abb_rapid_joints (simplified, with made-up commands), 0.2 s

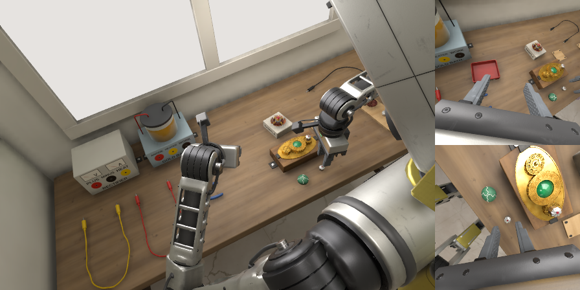R joints 77 38 -92 128 -104 88 22, 311 -101 65, 0 0 -100, 93 -38 0, 31. L joints 24 39 -14 133 -123 89 7, 425 152 173, 52 -46 -72, -66 -75 1, 66. Torso joints 386. Base. Camera 4 308 737, 61 -20 -77, -49 -86 -16
T_ROB_R: MoveAbsJ [77.4,38.0,-91.9,127.7,-103.9,88.4,22.2], v10, fine, tool0;
T_ROB_R: g_MoveTo 30.7;
T_ROB_L: MoveAbsJ [24.3,38.7,-13.7,133.4,-123.5,89.1,7.0], v10, fine, tool0;
T_ROB_L: g_MoveTo 65.9;
Set_torso [386.2];
Set_base [0.0,0.0,0.0];

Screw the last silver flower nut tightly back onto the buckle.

T_ROB_R: MoveAbsJ [75.1,38.0,-93.7,126.6,-107.3,86.7,21.7], v150, fine, tool0;
Set_base [-0.1,0.0,0.0];
